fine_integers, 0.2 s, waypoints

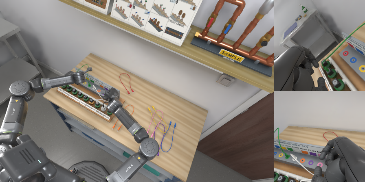R 577 42 1083, 6 68 -73, 100 -9 0, 7, tips 17 31 106, 18 64 108, 6 43 75, -10 40 66, -22 39 60. L 586 318 1053, 6 15 -99, -27 -95 -16, 13, tips 17 -27 107, 17 -67 108, 7 -44 74, -10 -40 66, -22 -39 60. Base. Camera 74 -304 2035, 55 14 -83, 40 -91 10
57748,4219,108264,-18747,-17103,-7368,738,1745,3101,10628,1769,6364,10785,641,4313,7451,-957,4015,6621,-2153,3870,5983,58576,31839,105327,-29593,4128,-607,1342,1717,-2704,10667,1716,-6724,10792,659,-4367,7384,-996,-4002,6624,-2156,-3896,5992,0,0,0

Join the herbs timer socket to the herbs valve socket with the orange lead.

57788,4099,108242,-18737,-17083,-7377,739,1748,3065,10664,1791,6369,10717,638,4363,7432,-969,4019,6661,-2086,3889,5975,58602,31731,105319,-29582,4129,-592,1385,1686,-2654,10660,1705,-6709,10793,660,-4371,7397,-1002,-4003,6602,-2133,-3899,5999,-897,-5858,258
